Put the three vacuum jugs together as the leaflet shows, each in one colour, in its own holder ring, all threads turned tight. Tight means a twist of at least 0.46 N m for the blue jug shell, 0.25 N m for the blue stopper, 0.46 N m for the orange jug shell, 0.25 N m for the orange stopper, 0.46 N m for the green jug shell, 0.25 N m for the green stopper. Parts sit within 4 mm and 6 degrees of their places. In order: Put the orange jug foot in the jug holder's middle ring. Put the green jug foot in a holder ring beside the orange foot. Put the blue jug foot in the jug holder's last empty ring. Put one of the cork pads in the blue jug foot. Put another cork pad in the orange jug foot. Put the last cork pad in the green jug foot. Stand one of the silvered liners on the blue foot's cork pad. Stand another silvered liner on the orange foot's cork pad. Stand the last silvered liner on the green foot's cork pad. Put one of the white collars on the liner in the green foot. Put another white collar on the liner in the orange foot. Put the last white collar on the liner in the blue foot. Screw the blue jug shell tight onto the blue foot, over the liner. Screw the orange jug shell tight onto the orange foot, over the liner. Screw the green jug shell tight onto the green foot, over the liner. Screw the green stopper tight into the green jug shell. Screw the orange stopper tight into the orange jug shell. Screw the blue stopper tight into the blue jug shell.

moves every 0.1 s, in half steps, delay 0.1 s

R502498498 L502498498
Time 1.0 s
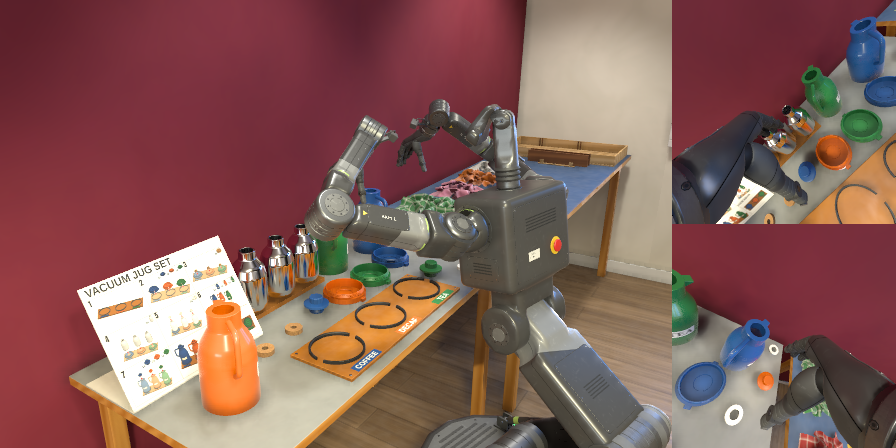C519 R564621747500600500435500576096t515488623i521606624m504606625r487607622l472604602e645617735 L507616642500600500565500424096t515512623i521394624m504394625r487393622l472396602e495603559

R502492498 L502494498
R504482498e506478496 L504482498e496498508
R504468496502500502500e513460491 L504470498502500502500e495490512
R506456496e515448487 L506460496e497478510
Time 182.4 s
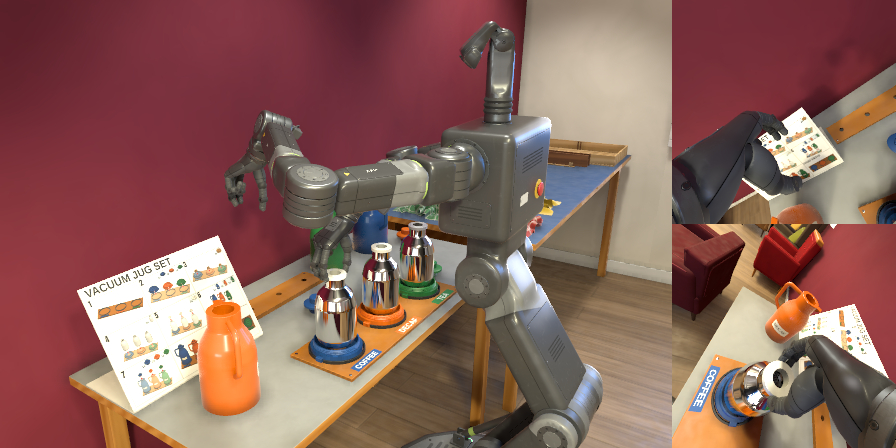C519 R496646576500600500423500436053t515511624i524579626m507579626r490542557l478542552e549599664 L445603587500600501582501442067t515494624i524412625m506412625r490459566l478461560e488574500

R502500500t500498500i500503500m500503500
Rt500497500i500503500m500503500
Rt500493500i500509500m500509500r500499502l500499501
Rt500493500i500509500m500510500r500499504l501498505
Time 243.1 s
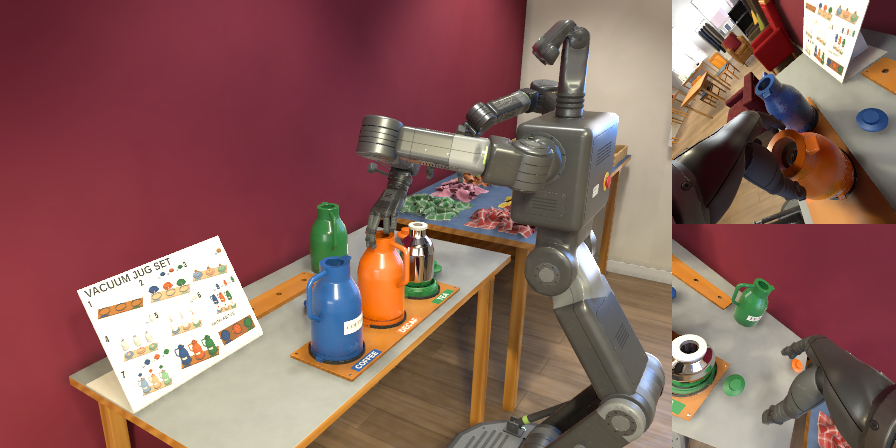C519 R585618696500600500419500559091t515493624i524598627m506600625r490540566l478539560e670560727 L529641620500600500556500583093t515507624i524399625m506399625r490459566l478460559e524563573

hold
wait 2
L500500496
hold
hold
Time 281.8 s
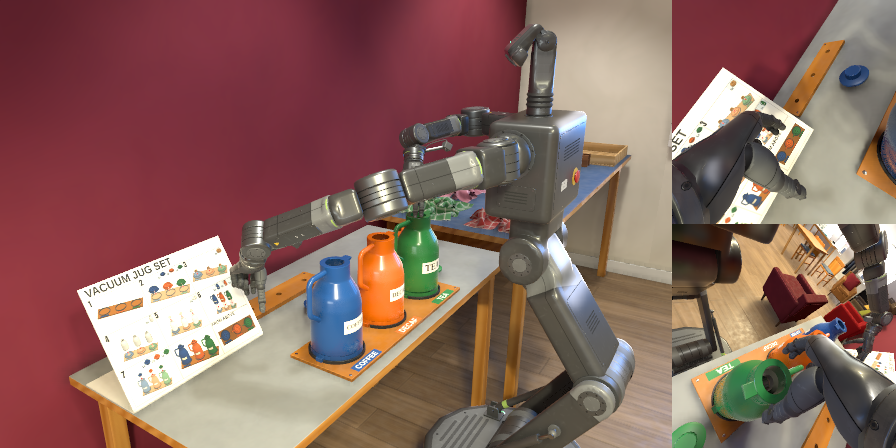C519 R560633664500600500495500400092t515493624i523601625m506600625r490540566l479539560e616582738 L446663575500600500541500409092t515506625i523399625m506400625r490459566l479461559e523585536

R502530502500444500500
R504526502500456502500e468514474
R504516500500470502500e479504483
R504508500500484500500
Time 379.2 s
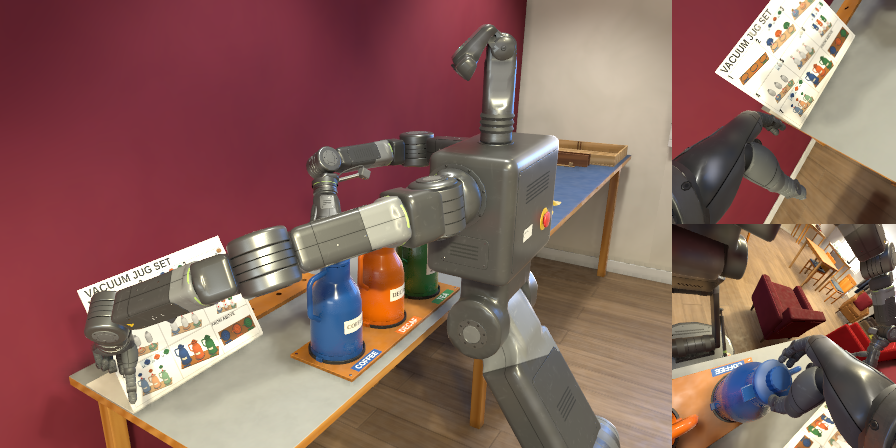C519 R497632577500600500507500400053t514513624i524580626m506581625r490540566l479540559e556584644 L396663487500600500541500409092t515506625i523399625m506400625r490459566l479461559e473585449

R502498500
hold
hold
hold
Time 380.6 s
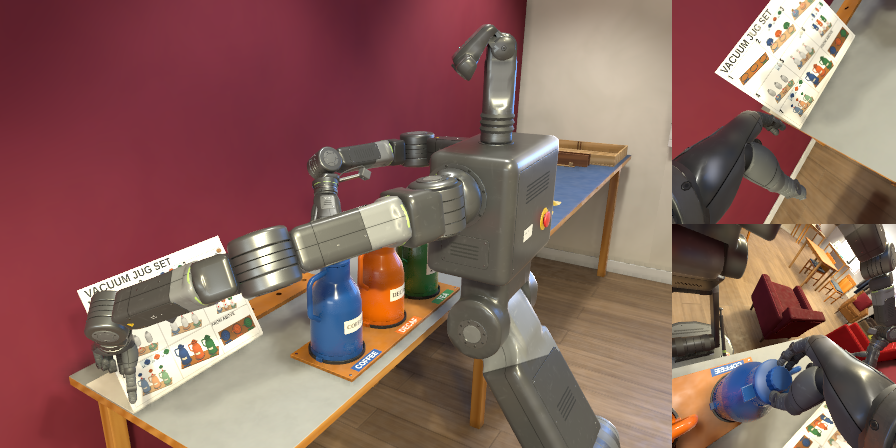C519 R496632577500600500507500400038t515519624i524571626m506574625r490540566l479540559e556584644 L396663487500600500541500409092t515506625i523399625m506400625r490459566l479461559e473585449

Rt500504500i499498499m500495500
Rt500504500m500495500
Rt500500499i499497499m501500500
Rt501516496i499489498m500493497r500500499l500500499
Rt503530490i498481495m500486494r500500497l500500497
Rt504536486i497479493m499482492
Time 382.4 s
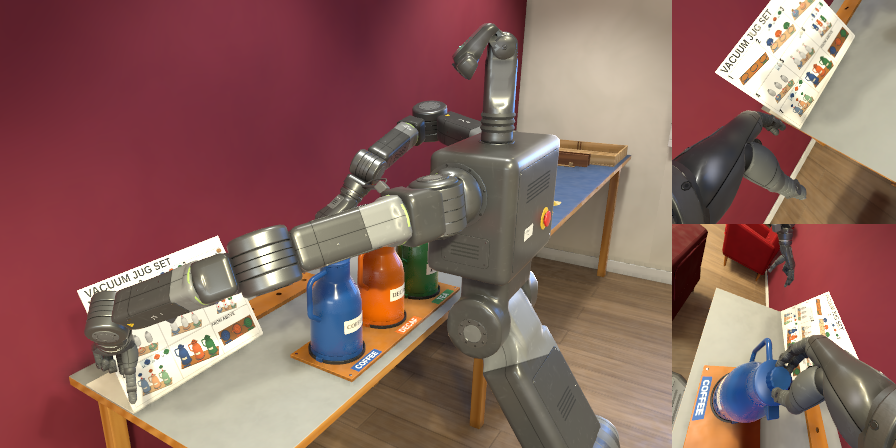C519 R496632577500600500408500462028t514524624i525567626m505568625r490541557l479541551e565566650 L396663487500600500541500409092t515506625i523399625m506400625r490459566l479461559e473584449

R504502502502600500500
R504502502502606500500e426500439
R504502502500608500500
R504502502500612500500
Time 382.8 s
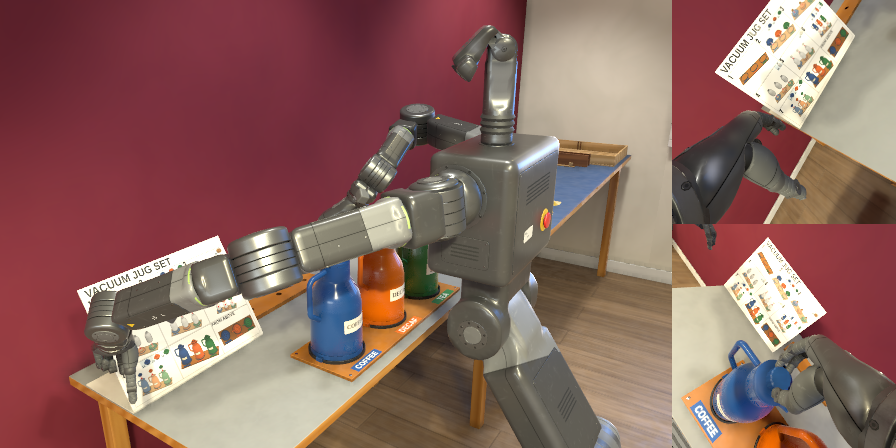C519 R496632577499600500405500530028t514525624i525567626m505568625r490542556l478542551e555567642 L396663487500600500541500409092t515506625i523399625m506400625r490459566l479461559e473585449

R504500502502610498500e427514419
R504502502502606496500t510540482i495477491m501480491r500501500e435482412
R506500500502600498500t514540482
R506500502502580498500t518541483i495480492e463526448
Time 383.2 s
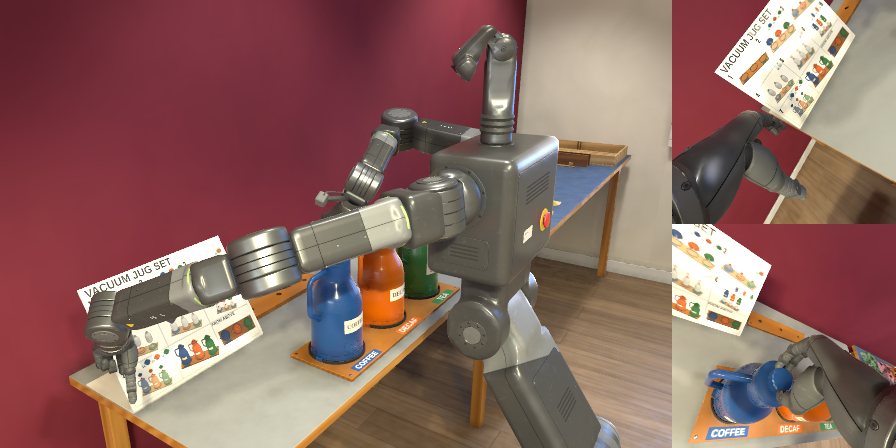C519 R496632577499600500451500587026t504525623i525564625m507569625r490542556l478542551e541567627 L396663487500600500541500409092t515506625i523399625m506400625r490459566l479461559e473585449

R508500500500556498500t522541482m498478490
R506500502498530498500
Rt526541482
R506500500
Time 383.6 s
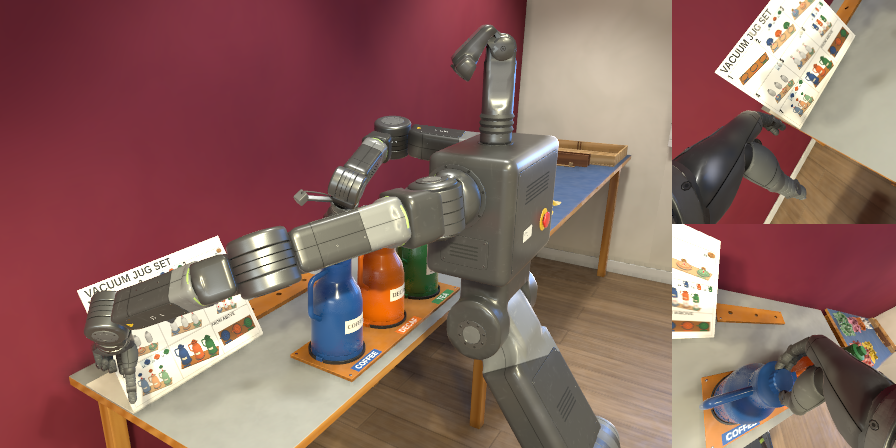C519 R496632577499600500482500598025t502526622i525562625m508569625r490543556l478542551e537571620 L396663487500600500541500409092t515506625i523399625m506400625r490459566l479461559e473585449

Rt527542481m497477490
hold
R506500500500510500500
R506500500500522500500
R506500500498522498500
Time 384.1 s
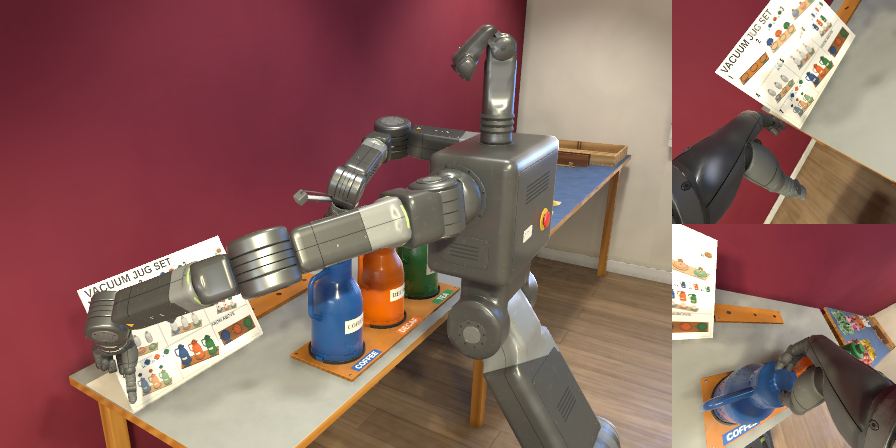C519 R496632577499600501485499599025t502526622i525562625m508569625r490543556l478542551e536571620 L396663487500600500541500409092t515506625i523399625m506400625r490459566l479461559e473585449

R504502500498514498500i496482492m497476489
hold
hold
hold
Rt521531490i496487495m499482493
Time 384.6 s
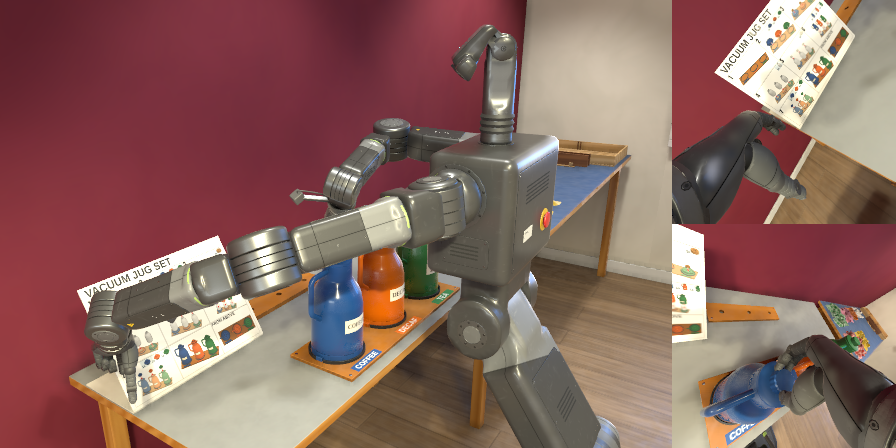C519 R496632577499600501491499600024t501526622i526561624m507569625r490543556l478542551e536572619 L396663487500600500541500409092t515506625i523399625m506400625r490459566l479461559e473585449

Rt507509499i498496499m500495499
Rt500499500i500501500m500501500
Rt501499500i500502500
R506500500t502498500i500502500m500502500
Rt502498500i500503500m500502500
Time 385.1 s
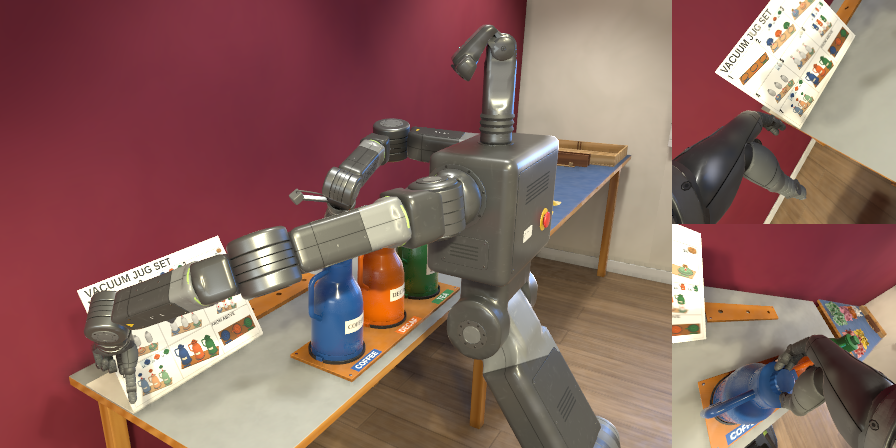C519 R496633577500600501493499600029t500523622i526563625m507571625r490543556l478542551e536572619 L396663487500600500541500409092t515506625i523399625m506400625r490459566l479461559e473585449

Rt504494501i500507500m500506500r500499502l500499501
Rt509490501i499515500m499510500l500498504
Rt510491502i499518500m499510500r500498506l501497504
Rt508495501i498511500m500505500r500499504l501499505
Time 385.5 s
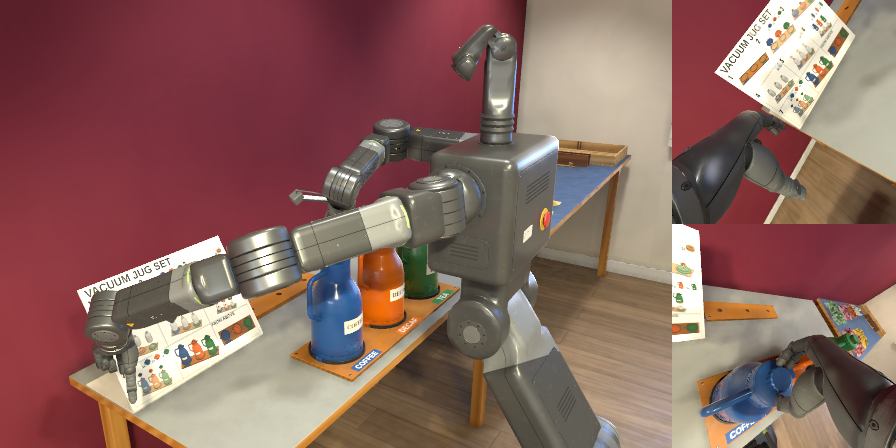C519 R497633577500600500493500600047t507515623i526575625m507579625r490542558l478540553e536572619 L396663487500600500541500409092t515506625i523399625m506400625r490459566l479461559e473585449

Rt505499501i498503500m500499500
Rt503501500i499498500r500500502l500500503
Rt502501500r500500502
Rr500500502l500500502
Rr500500502
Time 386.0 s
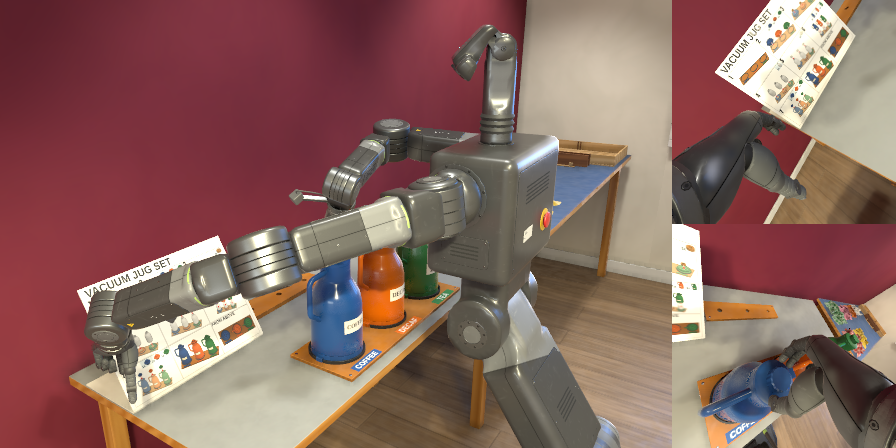C519 R496633577500600500493500600052t514513624i524581625m506580625r490541563l478539558e536573619 L396663487500600500541500409092t515506625i523399625m506400625r490459566l479461559e473585449

Rr500500502l501500501
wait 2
R504488500
R504470500
R513446511500492500500r500499501e511454511
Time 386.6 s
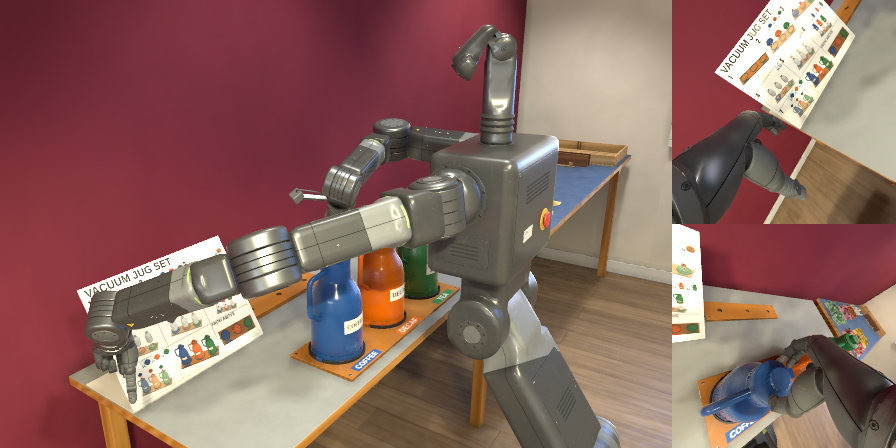C519 R497631577500600500493500600052t514513624i524581625m506580625r490541565l479539559e536572619 L396663487500600500541500409092t515506625i523399625m506400625r490459566l479461559e473585449

R530428526500478500500e532412530
R553426549500454502500e569376556
R576438569500432500500e607380585
R589450580500416498500e639424613
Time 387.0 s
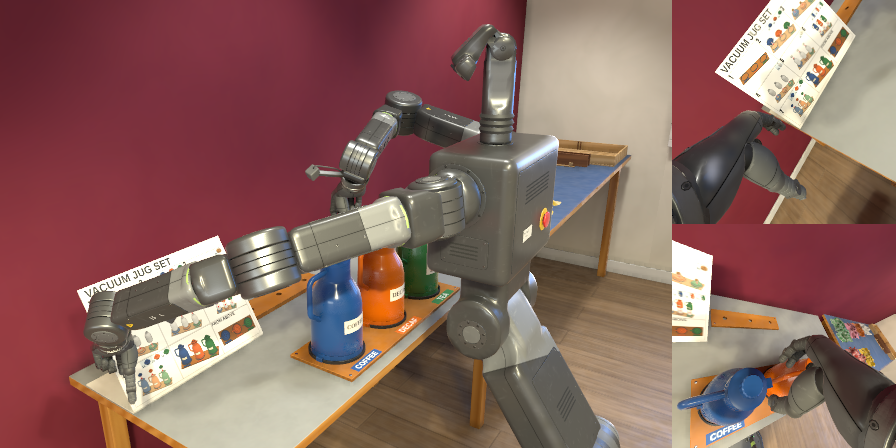C519 R503618584499600500471499596052t514513624i524580625m506580625r490540566l479539559e543556626 L396663487500600500541500409092t515506625i523399625m506400625r490459566l479461559e473584449

R589458578498410498500e660484626
R584466573498410498500
R578470571500416498500
R576468569502420500500
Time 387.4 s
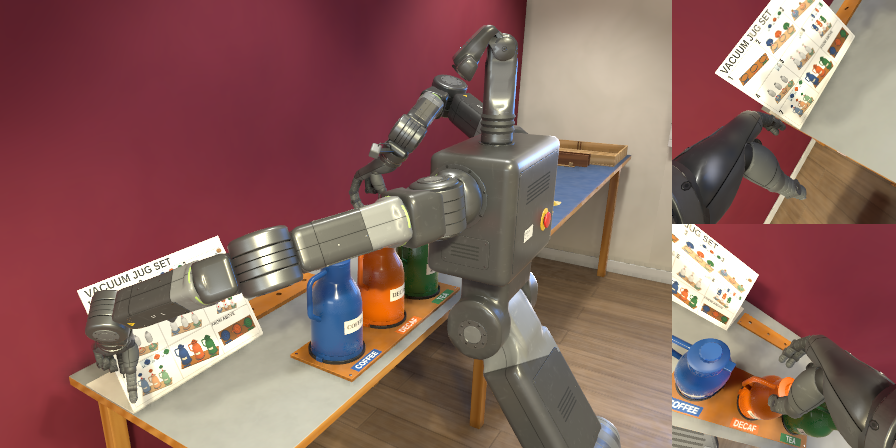C519 R521610599500600499420500560052t514513624i524580625m506580625r490540566l479539559e576549650 L396663487500600500541500409092t515506625i523399625m506400625r490459566l479461559e473585449

R580468571500426500500
R576470567500438500500
R557476552500458500500
R534484532500476500500
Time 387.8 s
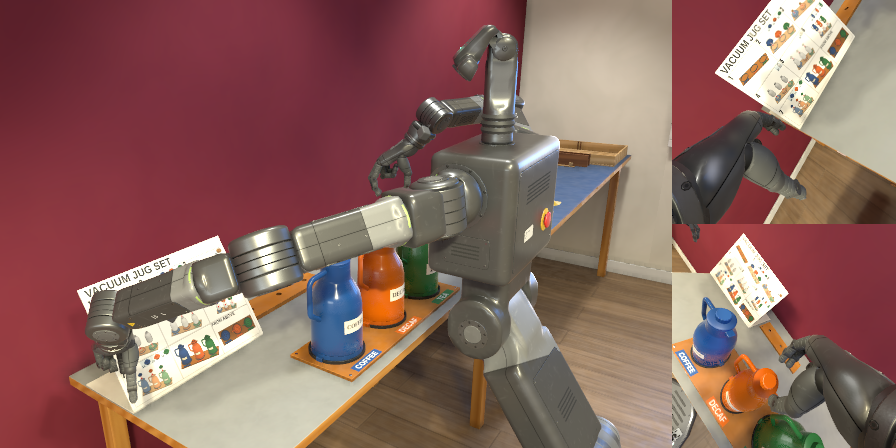C519 R536604613500600500401500516052t514513624i524580625m506580625r490540566l479539559e618561660 L397663487500600500541500409092t515506625i523399625m506400625r490459566l479461559e473585449

R515494515
hold
R500500502
R502500502500500500500
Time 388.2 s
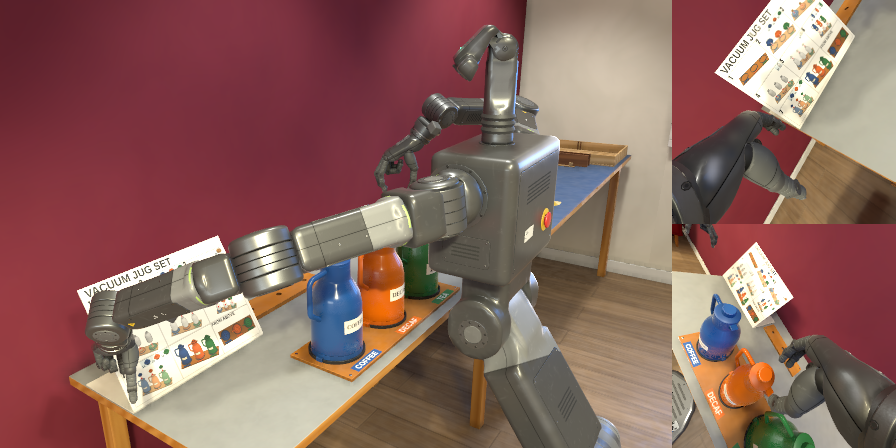C519 R539603616500600500400500509052t514513624i524580625m506580625r490540566l479539559e628565659 L396663487500600500541500409092t515506625i523399625m506400625r490459566l479461559e473585449

hold
hold
R502498502
hold
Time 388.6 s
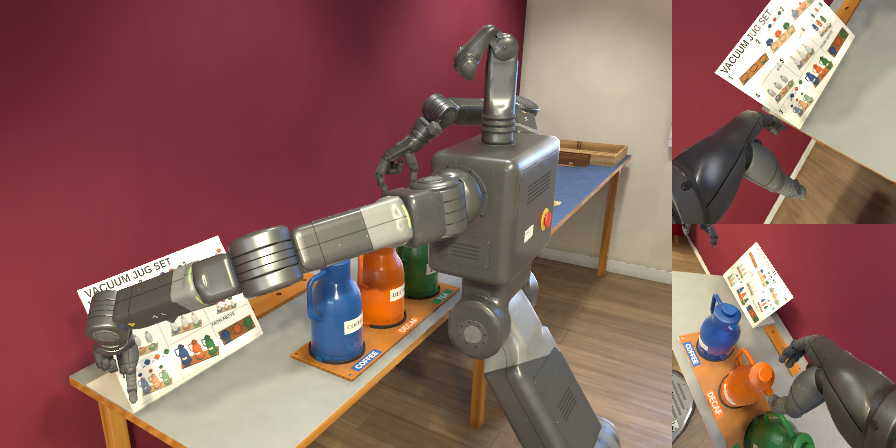C519 R539603616500600500400500509052t514513624i524580625m506580625r490540566l479539559e628565659 L396663487500600500541500409092t515506625i523399625m506400625r490459566l479461559e473585449

hold
hold
hold
hold
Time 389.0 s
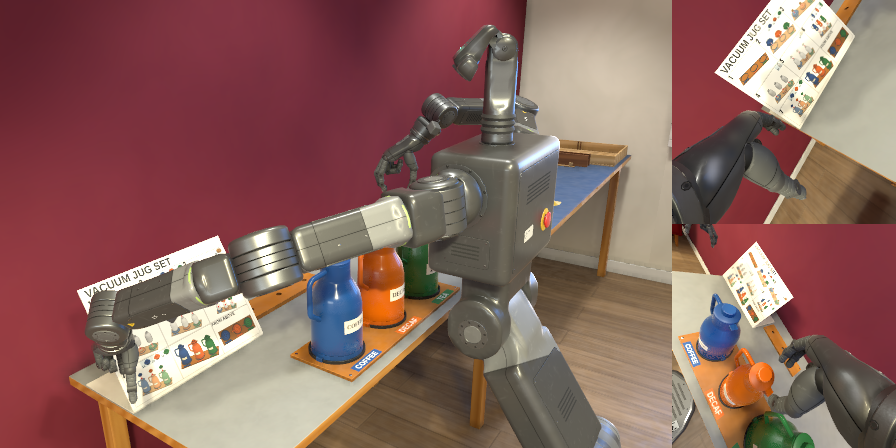C519 R539603616500600500400500509052t514513624i524580625m506580625r490540566l479539559e628565659 L396663487500600500541500409092t515506625i523399625m506400625r490459566l479461559e473585449

hold
hold
hold
hold
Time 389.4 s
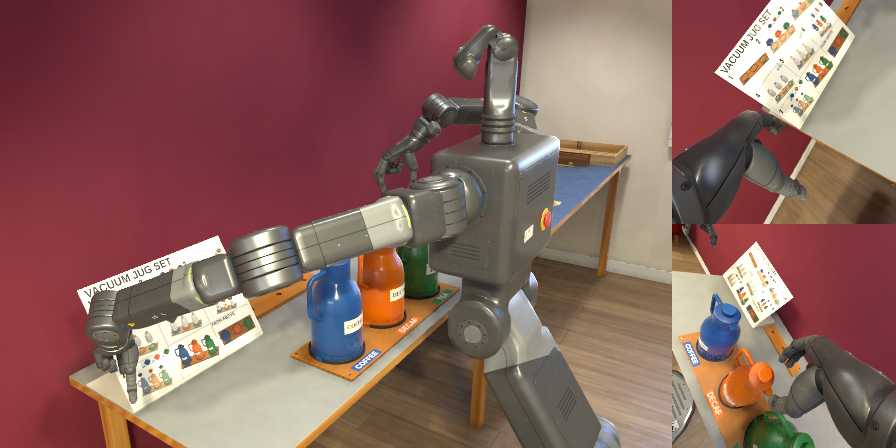C519 R539603616500600500400500509052t514513624i524580625m506580625r490540566l479539559e628565659 L396663487500600500541500409092t515506625i523399625m506400625r490459566l479461559e473585449

done
